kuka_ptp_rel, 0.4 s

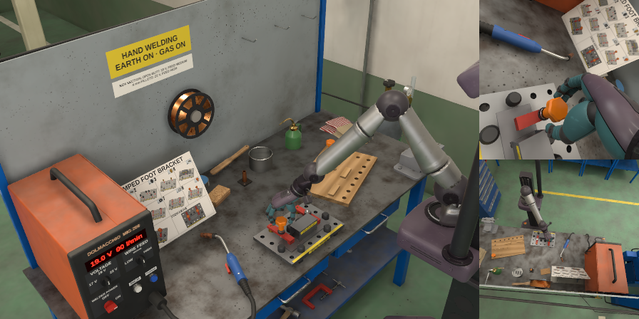R joints -24 40 13 100 -6 5 -8, 506 336 108, -1 -1 -100, 71 70 -1, 46, tips 15 16 124, 24 77 125, 6 77 125, -10 40 66, -21 40 59. Torso joints 746. Base. Camera -436 1335 1332, 63 -54 -57, -67 -74 -5

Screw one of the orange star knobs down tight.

PTP_REL {A1 20.23, A2 15.08, A3 26.42, A4 -11.82, A5 -1.64, A6 23.54, A7 -43.56}
GRIP(45.5)
SET_torso({t1 0.9})
